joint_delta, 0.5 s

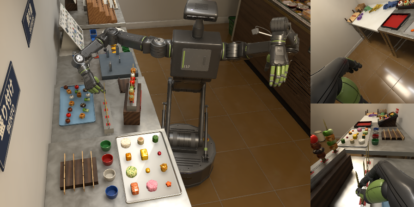R joints 87 114 -95 87 145 -74 -34, 263 -517 126, -9 64 -76, 99 15 1, 0, tips 15 39 125, 16 54 126, 6 44 69, -10 41 61, -21 40 56. L joints 132 51 -87 85 93 -97 34, 480 290 432, 0 0 -100, -100 0 0, 96, tips 15 12 123, 21 -106 124, 4 -106 125, -13 -107 122, -28 -104 102. Torso joints 343. Base. Camera 1628 -174 1161, -78 -3 -63, -6 100 3

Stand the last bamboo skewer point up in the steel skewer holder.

R504493456491512521464500t501505499i501495498m500500500r500500500l500500500
